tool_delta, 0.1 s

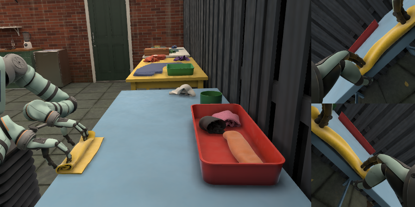R -328 411 731, 38 92 -3, 92 -38 -5, 42, tips 13 13 104, 17 67 105, 4 67 105. L -321 411 901, 38 92 -1, -92 38 4, 41, tips 13 -13 104, 17 -67 106, 4 -67 105. Base. Camera 425, -1 29 96, 100 4 0

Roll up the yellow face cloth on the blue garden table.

R500492502485500500496t500500500i500496500m500496500 L500507502515500500498t500500500i500503499m500502500
